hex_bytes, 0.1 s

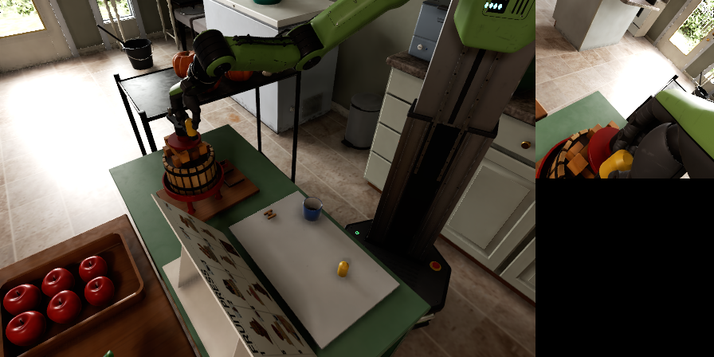R -204 441 686, 0 100 1, -80 -1 61, 17, tips 16 30 124, 23 62 125, 6 62 125, -10 43 56. Base. Camera 771, -1 68 73, 100 2 0

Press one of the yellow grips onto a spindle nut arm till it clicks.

7FF800826800800800FCE8278C07807F379A7CD80079A7C0800800800800800800
